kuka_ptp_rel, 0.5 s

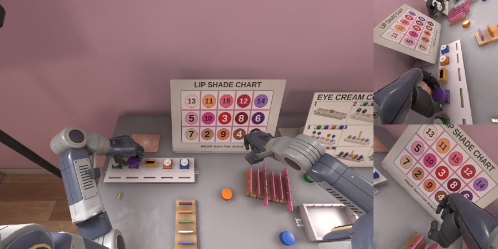R joints 86 60 -109 122 35 -60 34, 403 -228 97, 0 1 -100, 98 20 0, 9, tips 17 30 106, 18 64 108, 7 43 74, -10 40 66, -21 39 60. L joints 3 8 20 105 36 -105 -72, 394 207 59, 1 0 -100, -48 88 0, 30, tips 15 -24 124, 24 -69 125, 6 -69 125, -10 -41 57, -21 -41 52. Torso joints 609. Base. Head 0 53. Camera 107 -1 662, 61 0 -80, 0 -100 0

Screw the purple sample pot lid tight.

R: PTP_REL {A1 0.10, A2 0.01, A3 -0.06, A4 0.09, A5 -0.04, A6 0.01, A7 0.01}
L: PTP_REL {A1 0.54, A2 2.28, A3 -0.40, A4 -2.20, A5 0.06, A6 -3.50, A7 -4.23}
L: GRIP(37.3)
L: SET_thumb({thumb_x -0.9, thumb_y 18.3, thumb_z 3.2})
L: SET_index({index_x 0.8, index_y -11.7, index_z 2.2})
L: SET_middle({middle_x 0.1, middle_y -10.6, middle_z 2.1})
L: SET_ring({ring_x 0.1, ring_y 0.3, ring_z 1.1})
